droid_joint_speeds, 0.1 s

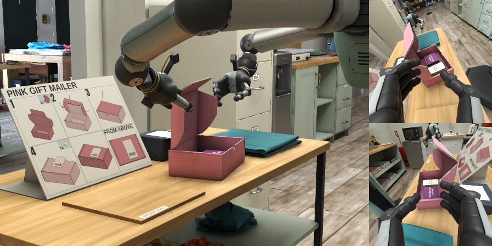R joints 82 42 -99 57 -64 72 102, 588 -185 190, -21 91 -35, 98 22 0, 40, tips 0 -30 145, 23 28 147, 0 28 147, -23 28 147. L joints 91 70 -107 104 -26 44 122, 520 186 222, 5 -90 -43, -93 12 -35, 40, tips 0 29 145, 23 -28 146, 0 -28 146, -23 -28 147. Torso joints 748. Camera -315 1409 433, 55 -82 -18, -83 -56 0

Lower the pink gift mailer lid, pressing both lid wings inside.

[0.00, 0.01, 0.01, 0.01, 0.00, 0.00, 0.00, 0.68, 0.000, 0.000, 0.000, 0.000, 0.000, 0.000, 0.000, 0.000, 0.000, 0.000, 0.000, 0.000, -0.05, -0.86, -0.15, -1.37, -0.50, 1.18, 0.11, 0.68, 0.000, 0.000, 0.000, 0.000, 0.000, 0.000, 0.000, 0.000, 0.000, 0.000, 0.000, 0.000, -0.002]
